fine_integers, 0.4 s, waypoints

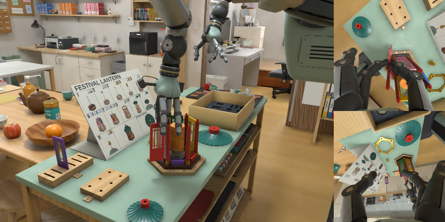R 503 -395 1127, 11 48 -87, -97 24 1, 59, tips 0 -39 145, 23 102 130, 0 37 146, -23 102 129. L 453 103 997, 9 16 -98, 77 -64 -3, 0, tips 0 9 144, 23 -79 145, 0 -8 146, -23 -86 142. Base. Camera 78 792 1310, 43 -84 -33, -89 -46 1
50314,-39528,112714,-16610,21327,4555,5869,0,-3898,14463,2303,10211,12969,0,3741,14636,-2303,10240,12928,45308,10334,99656,-27434,-12736,-2338,0,0,884,14411,2303,-7878,14488,0,-751,14597,-2303,-8613,14179,0,0,0

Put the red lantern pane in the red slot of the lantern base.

50308,-39519,112695,-16612,21333,4546,5865,0,-3948,14467,2303,10166,13012,0,3736,14642,-2303,10231,12980,34573,1708,99625,-23032,-18966,-1559,0,0,-792,13471,2303,-7869,14496,0,1917,13004,-2303,-8631,14170,1,-3,-5
